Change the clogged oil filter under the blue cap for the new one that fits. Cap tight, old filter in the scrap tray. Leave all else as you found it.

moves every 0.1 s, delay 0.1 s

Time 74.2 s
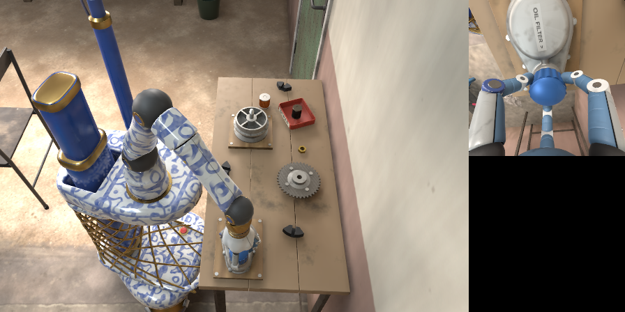C552 R499781372500600500560500420051t500468645i529517646m471518646e448673418

R500501501500558500500
R499502500501559499500
R499502500501558499500
R500502500500558500500
R500502500500559500500
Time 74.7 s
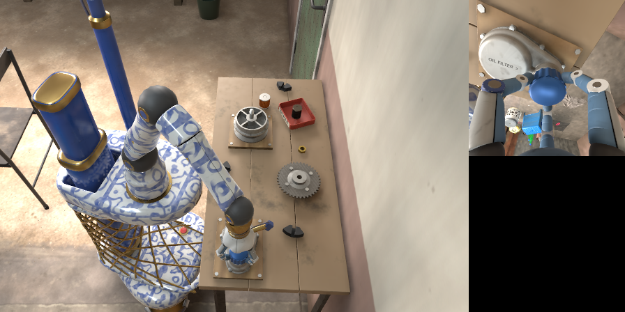C552 R499781372500600500462500407051t500468645i529517646m471518645e451674420

R500502500500559500500e504501503
R499502500501559500500t500528488m535476479
R499502500500558500500
R499502500500558500500
R499502500500558500500
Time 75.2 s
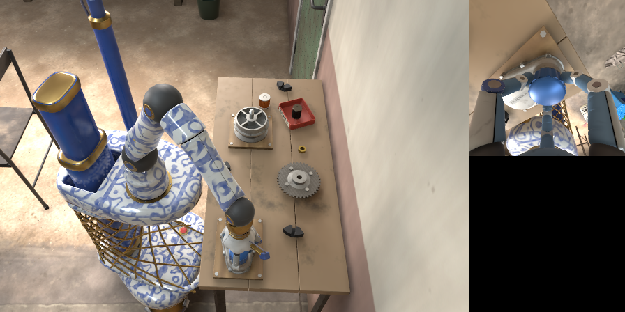C552 R499781372500600500401500486051t500468646i529516646m471518645e454674423

R499502500500558500500
R499502500500553500500
R499502500500546500500
R499502500500529500500
hold
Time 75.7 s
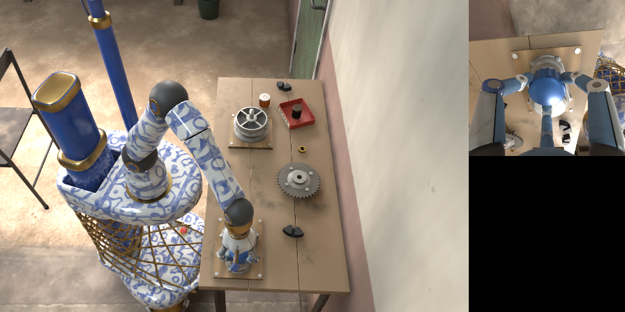C552 R499781371500600500428500569051t500467646i529516645m470517645e457675426

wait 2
R500500500t500516495i481489492m520487492
R500499500t500500501i499500500m501500500
R500499500t500499500i501500500m499500500
R500499500t500499500i501501500m499501500
Rt500499499i501501500m499501500
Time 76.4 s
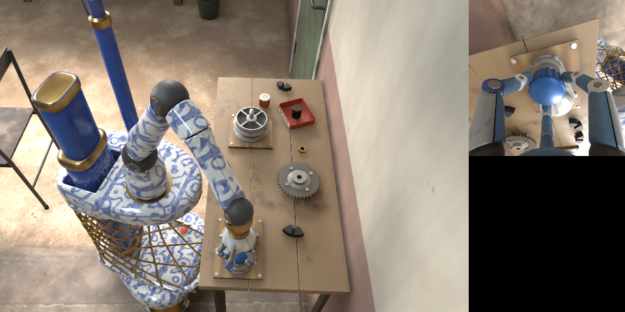C552 R499781371500600500431500572056t500465646i531517646m468518646e456675426

R500499500500498500500t500498499i501501500m499501500
R500499500500483500500t500494500i505503500m496502500
R500500500500465500500
R500500500500451501500
R500500501500446500500
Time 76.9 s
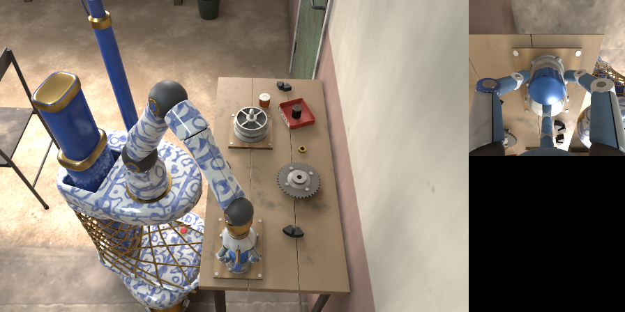C552 R499781371500600500407500537066t500459646i535520646m465520646e455674425

R500500501500443500500
R500499501500443500500
R500499500500443500500i500500501m500500501
R500500500500442500500
R500500500500442500500
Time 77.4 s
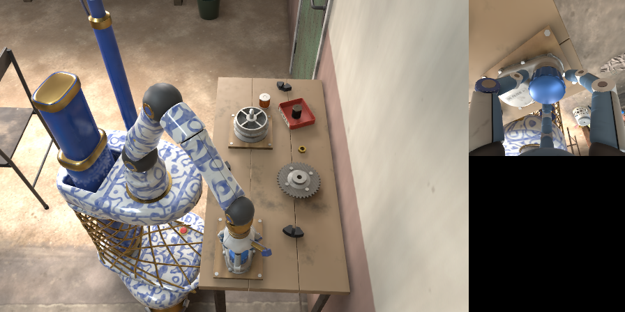C552 R499781372500600500421500439067t500459646i536521647m464521647e452674422

R500500500500443500500
R499500500500442500500
R499500500500442500500
R499499501500442500500
R499499500500443500500
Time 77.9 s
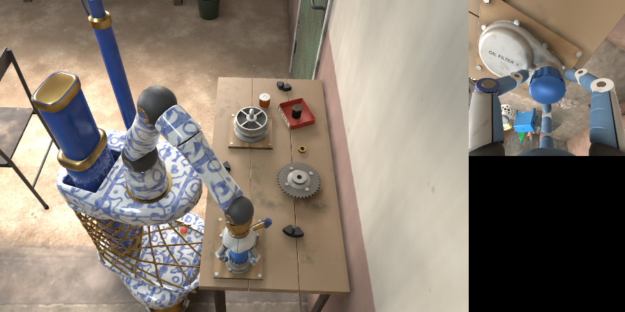C552 R499781372500600500512500401067t500459646i536521647m464521647e449673419

R500500500500442500500
R500500500500442500500
R500500500500442500500
R499500499500442500500
R500500499500443501500
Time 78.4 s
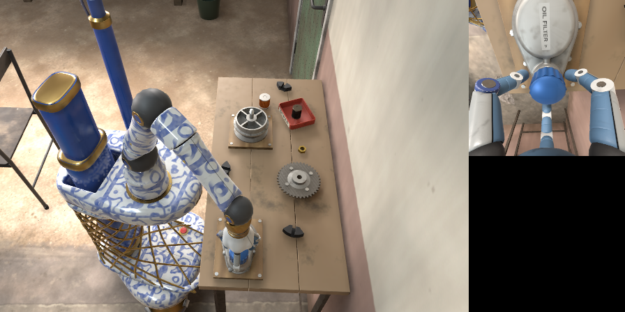C552 R499781372500600500592500461067t500459646i536521647m464521647e447673416

R500499500500443501500
R500499500500443500500
R500500499500442500500
R500500499499443500500
R500500499500443500500e492501491
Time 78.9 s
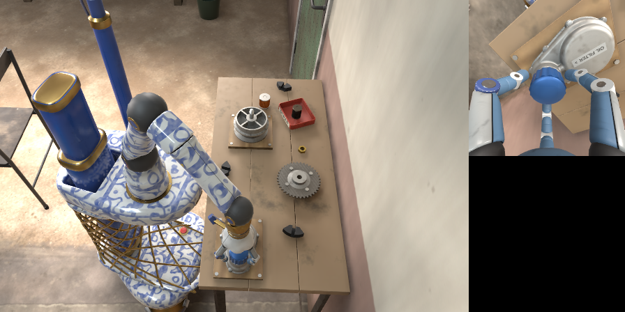C552 R499781372500600500581500559067t500459646i536521647m464521647e444674413

R500500500500442500500
R500500499500443500500
R501500500499443500500
R501499500499443500500
R501500500500442500500
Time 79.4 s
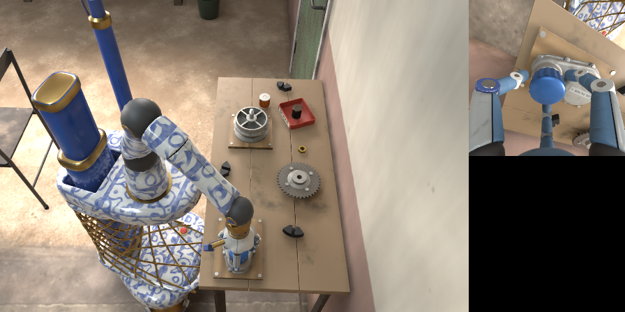C552 R499781371500600500490500600067t500459646i536521647m464521647e441674409

R500500500500443500500
R500500500500448500500
R500499501500455500500
R500499500500473500500
R500500500500490500500
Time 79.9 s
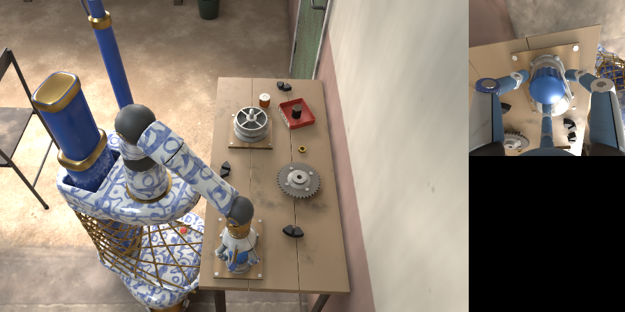C552 R499781372500600500420500560067t500459646i536521647m464521647e438675405

hold
R500500500500500500500
hold
Rt500502501i497498500m503499500
Rt500504501i495497500m505497500
Rt500505500
Rt500506500i495497500m505497500
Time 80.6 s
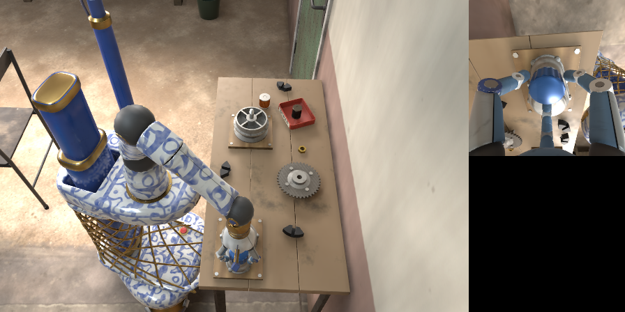C552 R499781372500600500419500559059t500462647i532519647m468519647e438675405

Rt500506500i495497500m505497500
Rt500506500i499499500m501500500
Rt500506498i492495497m508495497
Rt500518493i477487490m523486490
Rt500528487i464479480m536479480
Rt500531485i461478476m539478476
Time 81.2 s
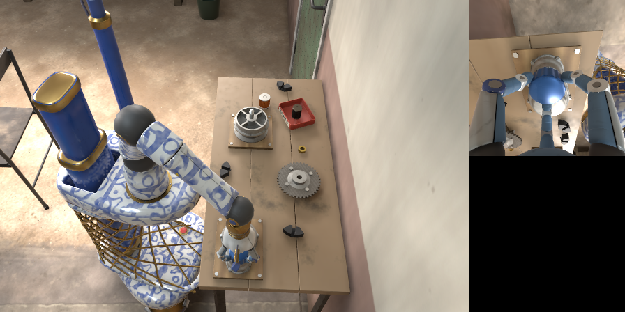C552 R499781371500600500419500559051t500468646i529516646m470517646e438675405

Ri462479477m538478477
hold
R500499500500503500500t500529486
R499499500500518500500
R499499500500535500500
R499499500500548500500
R499499500500555500500
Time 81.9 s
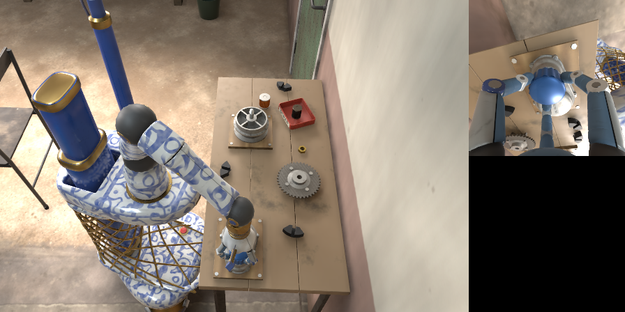C552 R499781371500600500443500582051t500468646i529517646m470517646e440675407

R499499501500557500500
R499499501500557500500
R499499500500557500500
R500499500500558500500
R500499500500558500500
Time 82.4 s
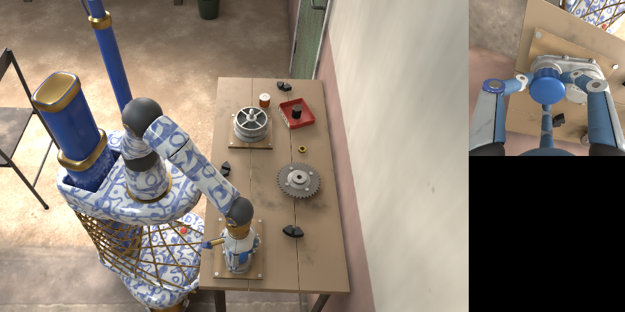C552 R499781371500600500541500591051t500468646i529517646m470517646e443674411

R500499500500558500500
R500500501500558500500
R500500500500557500500
R500500500500557500500
R500500500500558500500t500529487i461480477m538479477
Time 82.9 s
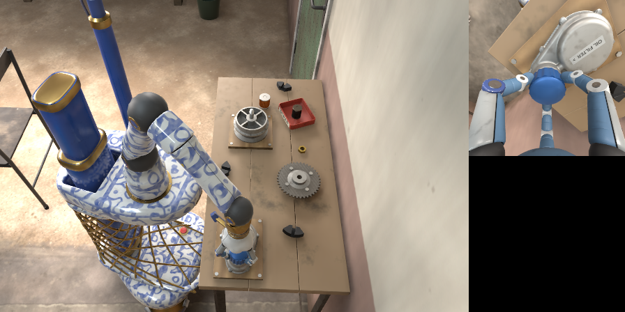C552 R499781372500600500599500511051t500468646i529517646m470517646e446674415

R500500500500558500500
R500500500500557500500
R500500500500558500500
R500500500500558500500
R500500500500558500500
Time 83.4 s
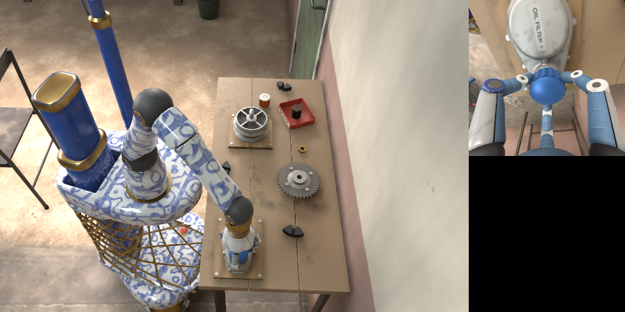C552 R499781372500600500560500420051t500468646i529517646m470518646e449673418

R499500499500557500500
R499500499501557500500
R499500500501558500500e503500502
R499500500500558500500
R499500500500558500500
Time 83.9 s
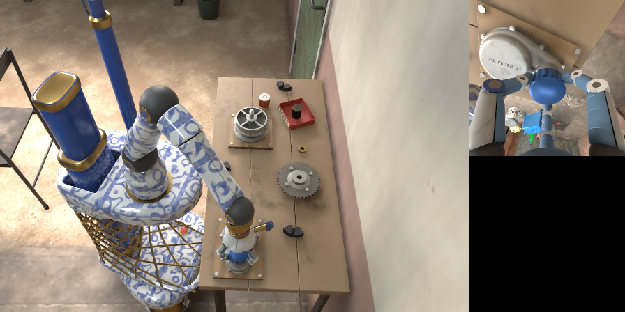C552 R499781372500600500452500412051t500468646i529517646m471518646e451674420

R499500500500558500500
R499500500500557500500
R499500500500558500500i460481476
R498500500501557500500
R498500500501558500500
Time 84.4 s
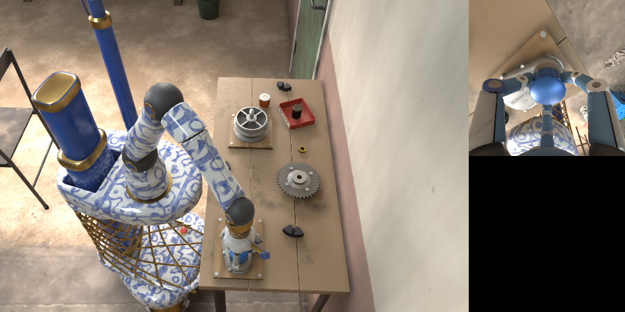C552 R499781372500600500401500487051t500468646i529517646m470517646e454674423

R498500500500557500500
R499500501500553500500
R499501501500545500500
R499501501500527500500
R499500501500511500500
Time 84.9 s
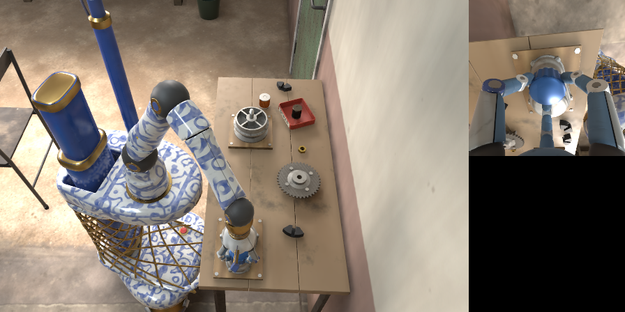C552 R499781371500600500429500570051t500468646i529517646m470517646e457675426

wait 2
Rt500522491i469485485m531484485
Rt500508498i489495497m511494497
Rt500499500i500500501m500500501
Rt500499500i501501500m499501500
Rt500499500i501501500m499501500
Rt500499499i501501499m499501499
Rt500495500i505503500m496503500
Rt500494500i506503500m496503500
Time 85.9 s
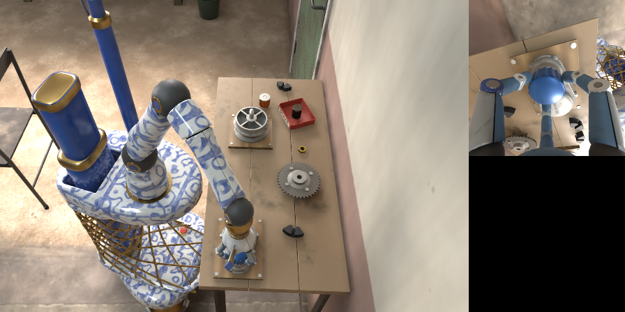C552 R499781372500600500432500573057t500464646i531518646m467518646e457675427

R500500500t500494500i504502500m497502500
Rt500497500
R500500500500498500500
R500500500500489500500
R500500500500477500500
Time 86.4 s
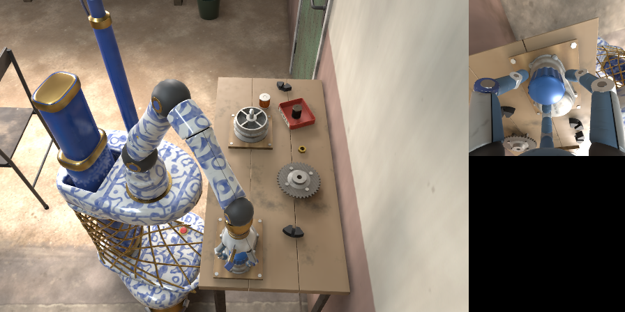C552 R499781372500600500430500571067t500458646i536521646m464520646e457675426

R500499500500461500500
R500499500500449500500
R500500500500444500500
R500500501500443500500
R500500501500442500500
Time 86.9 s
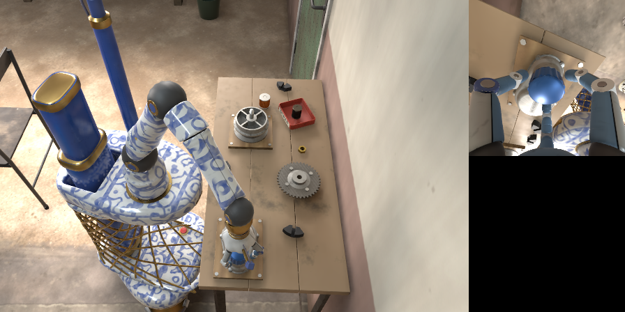C552 R499781372500600500400500499067t500458646i536521646m464520646e454674423

R500499500500442500500
R500499500500443500500
R499499500500443500500
R499500500500443500500
R500500500500442500500
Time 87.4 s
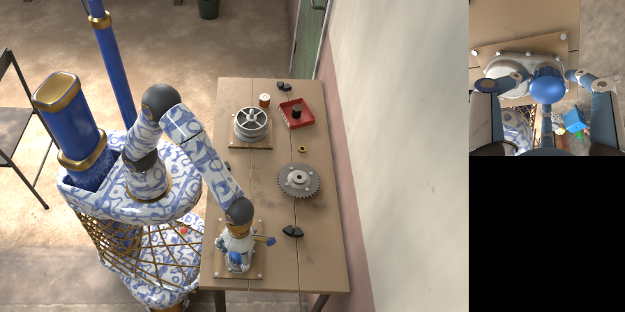C552 R499781372500600500450500413067t500458646i536521646m464520646e451674420

R500500500500442500500
R499500500500443500500
R499500500500443500500
R499500500500443500500
R500500500500443500500
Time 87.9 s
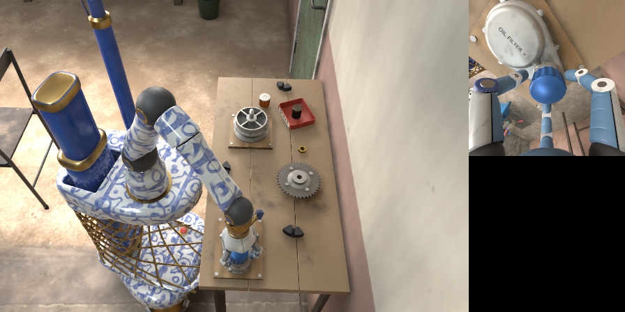C552 R499781372500600500549500413067t500458646i536521646m464520646e448673418

R500499499500443500500
R500499499500443500500
R499500499500443500500
R500500500500442500500
R500500500499443500500
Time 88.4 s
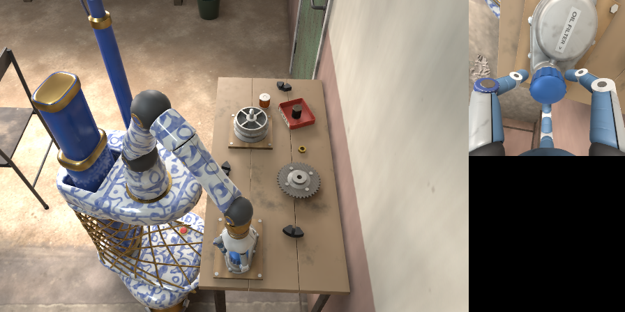C552 R498781372500600500600500498067t500458646i536521646m464520646e446673415

R500500500499442500500
R500500499500443501500
R500500499500443501500
R500500499500442500500
R501499500500443500500
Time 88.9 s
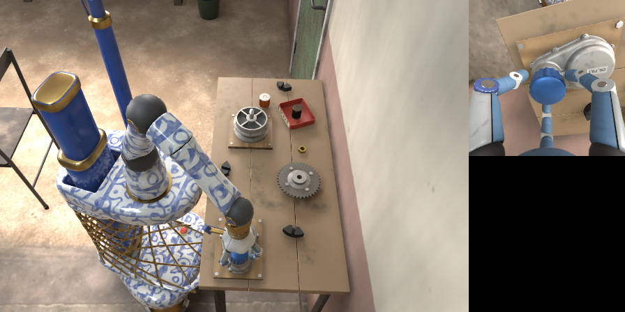C552 R499781371500600500552500585067t500458646i536521646m464520646e443674411

R501499500500443500500
R501500500500442500500
R500500500499445500500e491502491
R500500500499455500500
R500499500500467500500
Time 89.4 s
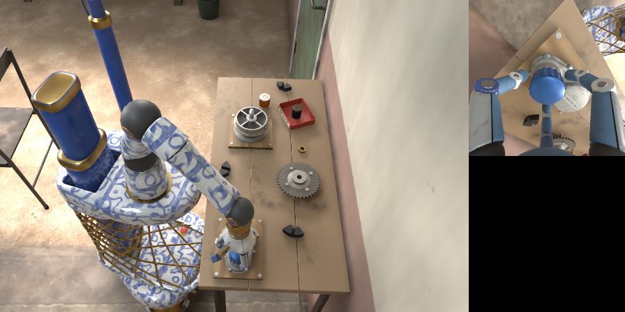C552 R499781371499600500456500590067t500458646i536521646m464520646e440675407

R500499500500482500500
hold
hold
hold
Rt500504500i496498500m504498500
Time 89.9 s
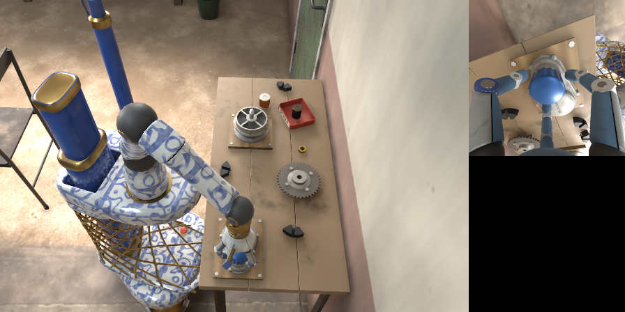C552 R499781371500600500437500577067t500458646i536521646m464520646e439675407

hold
Rt500504500i496498500m504498500
Rt500504500i496497500m504498500
Rt500504500i496497500m504498500
R500500500t500504500i496497500m500500501
Rt500504501i500501500m499500500
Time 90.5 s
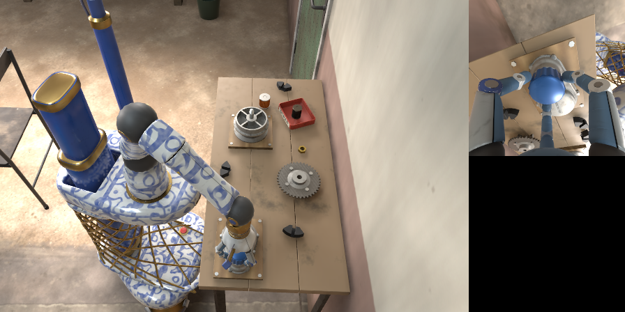C552 R499781371500600500437500578054t500466647i530518647m469518647e440675407

Rt500505499i492495498m509495498
Rt500517494i477487490m525486489
Rt500527488i464479480m537479480
Rt500530486i463478477m538478477
Rt500529487m537479478
R500499500500506500500
R500499500501516500500
R500499500501529499500
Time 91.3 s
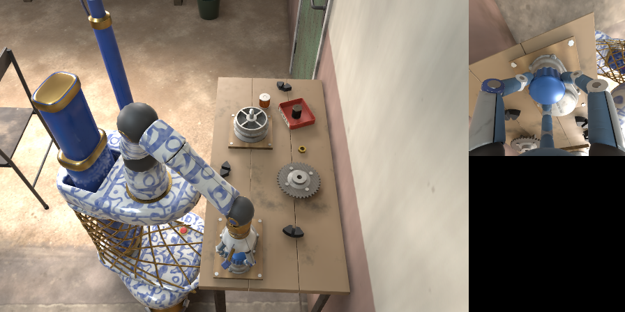C552 R499781372500600500445500584051t500467646i529517646m471517646e440675407

R499500500500543499500
R499500500500552500500
R499500500500555500500
R499500500500555500500
R499500500500555500500
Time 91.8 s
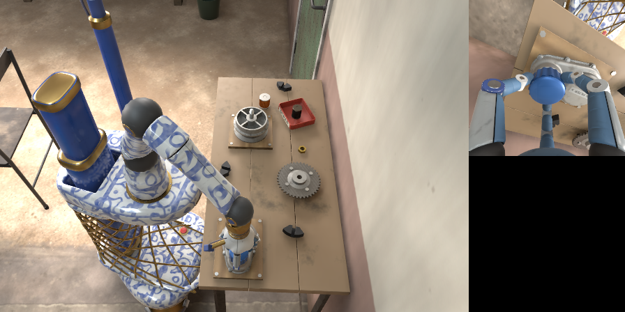C552 R499781372500600500530501595051t500467646i529517646m471517646e443674411

R499500500501555500500
R499500500501556499500
R499500500500555500500
R499500500500555500500
R499500500500555500500
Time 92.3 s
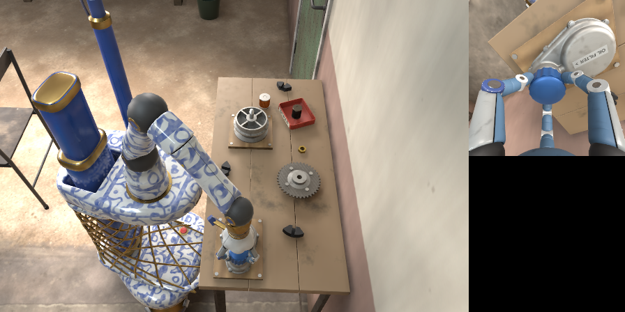C552 R499781372500600500596500527051t500468646i529517646m471518646e445674414

R499500500500556500500
R500500500500555500500
R499500500500555500500
R499500500500555500500
R499500500500555500500
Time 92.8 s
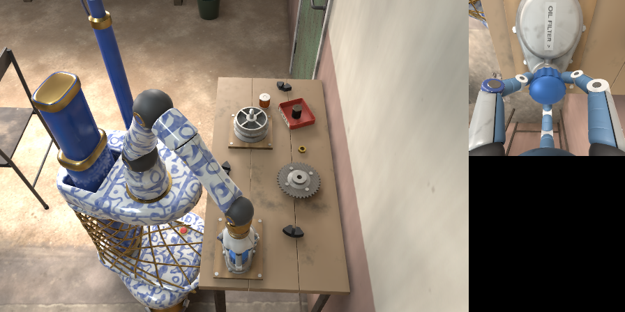C552 R499781372500600500575500433051t500468645i529517646m471518646e448674417

R499500500500555500500
R499500500500554500500
R500500500500555500500
R500500500500556500500
R499500500500556500500
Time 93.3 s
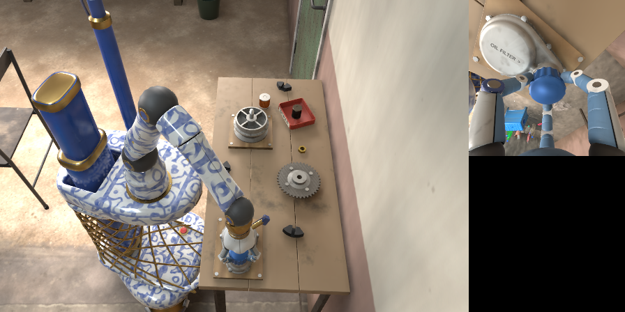C552 R499781372500600500485500401051t500467646i529517646m471518646e451674420

R499500500500555500500
R499500500500554500500i462480478
R500500500500555500500
R500500500500555500500
R499500500500555500500
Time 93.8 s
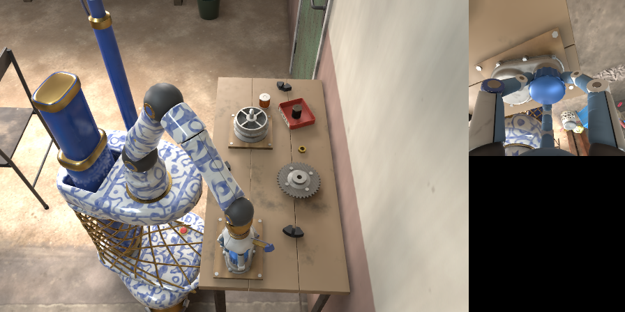C552 R499781372500600500409500459051t500467646i529517646m471517646e454674423

R499501500500555500500
R499501500501556501500
R499501500501551501500
R499501500500542500500e503501503
R499501500500532500500
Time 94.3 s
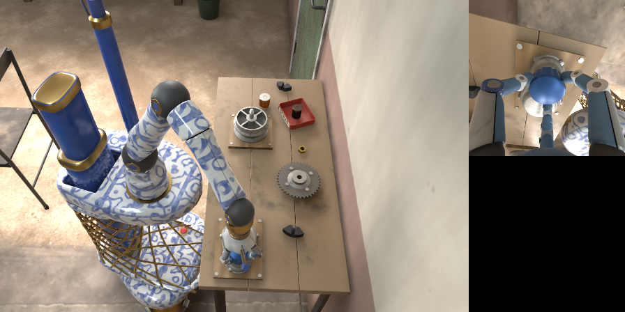C552 R499781372500600500411500546051t500467646i530515646m473519646e457675426

R499501500500525500500i461482478m533476479
R499501500500519500500
R499500500500515500500i459486478m531472479
R499500500501511500500i458489478m530471479
Ri457491478m529468479
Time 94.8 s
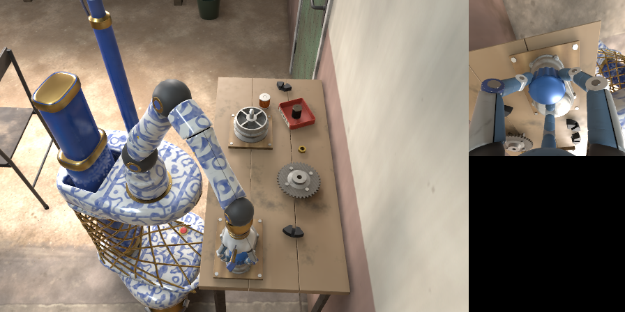C552 R499782372500600500430500571050t500467646i532510645m476523645e458675427

hold
Ri456494478m527466479
Rm527465479
R499500500500498500500t500515495i475497492m516480492
R499500500500492500500t500501500i500499500m501500500
R500500500500491500500t500499500i501500500m500501500
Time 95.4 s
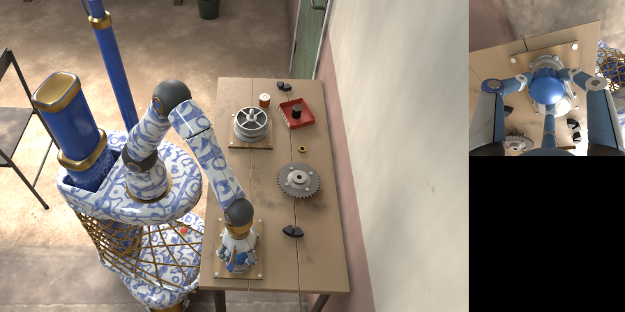C552 R499781371500600500426500567052t500466646i531510646m474522646e457675427

Rt500499500i502500500m500502500
Rt500499500i502500500m500502500
R500501500500500500500t500498500i502500500m499502500
R500496500t500491500i507507500m491502500
R500488500t500483500i510512500m485503500
R499477501499499499500t500481500i513514500m481504500
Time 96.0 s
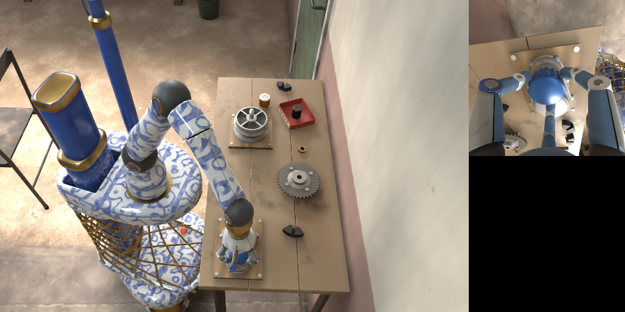C552 R499780371500600500423500564069t500456646i539516646m466526646e456675427

R497467502498496498500t500486500i512512500m484504500
R495463505496491497500
R493466507493487495500m495501500
R491472508492485493500
R491476508491484493500
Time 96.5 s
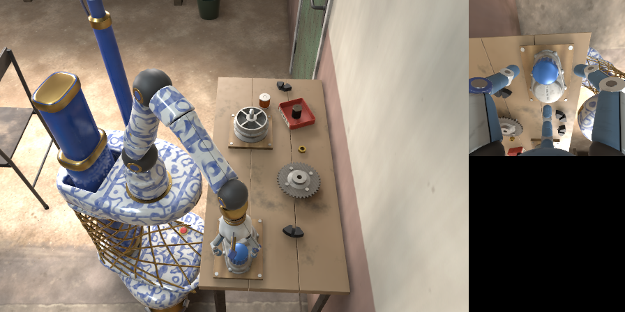C552 R497764374507599493415510552099t500443646i550528646m451529646e439668433

R491479508491484494500
R492480508491485495500
R493482507491487495500
R494486505493490496500
R496492503496494498500
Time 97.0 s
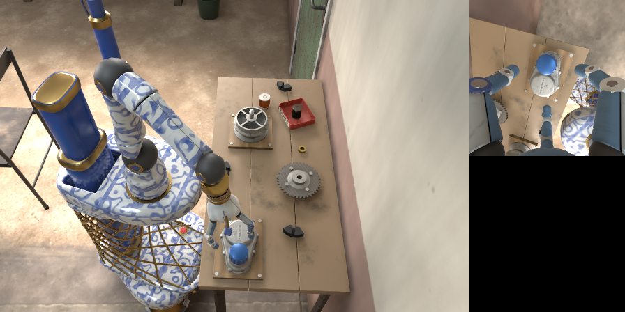C552 R493753377522595480407527524099t500443646i550528646m450529646e418666436

hold
R500499501
R500500500500500500500
R500500500
hold
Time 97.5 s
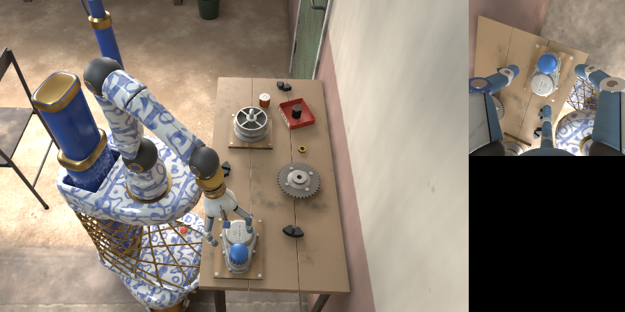C552 R492752378523595479406528521099t500443646i550528646m450529646e416666437

hold
hold
hold
hold
hold
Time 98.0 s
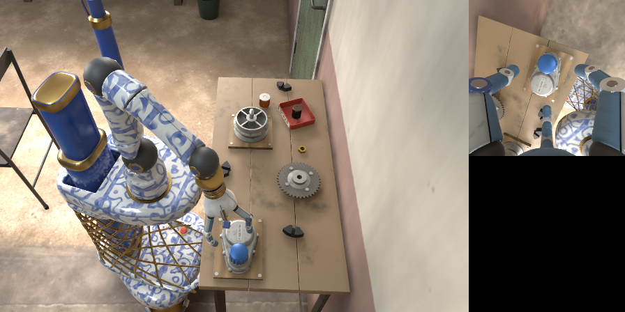C552 R492752378523595479406527521099t500443646i550528646m450529646e416666437

done
